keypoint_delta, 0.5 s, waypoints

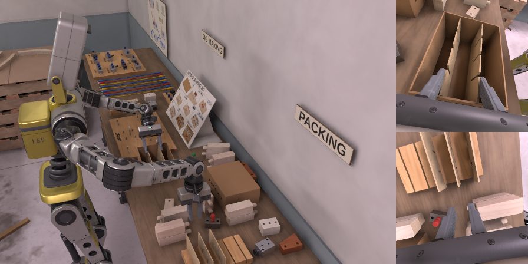R -9 1004 1041, 3 99 -11, -94 -1 -34, 25. L -214 1057 1547, 22 67 -71, -95 0 -30, 63. Base. Camera 1136, 0 53 85, 100 0 0

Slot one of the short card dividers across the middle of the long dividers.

R524500426513493470514494469 L500499500 B500500500
